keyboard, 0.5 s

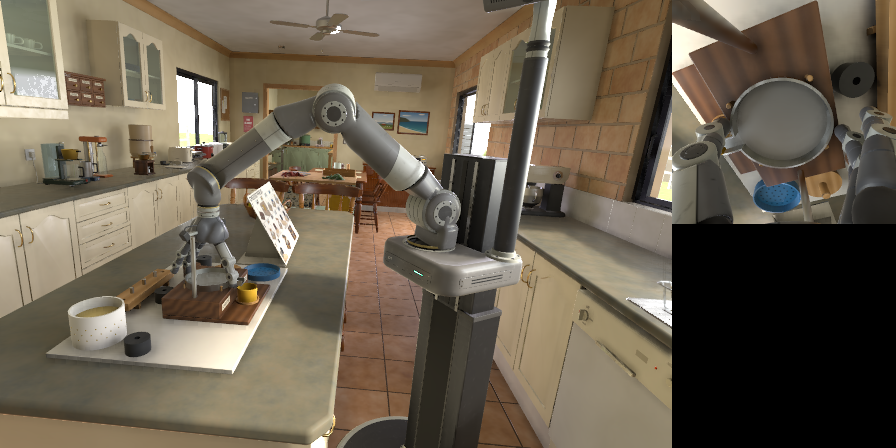R -346 429 1035, -1 100 1, -90 -2 43, 144, tips 0 -85 177, 30 105 172, 0 82 178, -30 104 171. Base. Camera 1426, 1 24 97, 100 -5 0

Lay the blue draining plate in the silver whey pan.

> d1 r79 w1 e13 x8 thumb 0 4 2 index 0 9 -7 middle 0 -8 2 ring 0 11 -9
